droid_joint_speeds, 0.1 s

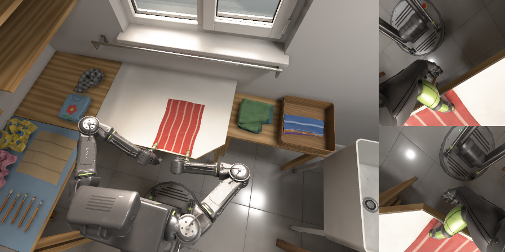R joints 74 35 -100 131 52 -87 -80, 371 -106 772, 80 0 -60, -60 2 -80, 82, tips 15 -2 124, 21 94 126, 4 94 125, -13 95 121, -28 96 107. L joints 96 25 -121 129 60 -70 -68, 370 96 773, 79 0 -62, 62 0 79, 82, tips 15 2 124, 21 -94 126, 4 -94 126, -12 -95 121, -28 -95 107. Torso joints 327. Base. Camera 144 -255 1887, 36 16 -92, 25 -97 -7

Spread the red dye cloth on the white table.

[-0.02, -0.01, -0.03, 0.10, -0.04, -0.05, 0.10, 0.30, 0.000, 0.000, 0.000, 0.000, 0.000, 0.000, 0.000, 0.000, 0.000, 0.000, 0.000, 0.000, 0.000, 0.000, 0.000, -0.02, -0.01, -0.01, 0.08, -0.05, -0.04, 0.09, 0.31, 0.000, -0.010, -0.001, 0.000, 0.000, 0.000, 0.000, 0.000, 0.000, 0.000, 0.000, 0.000, 0.000, 0.000, 0.000, 0.000, 0.000, 0.000, 0.00]
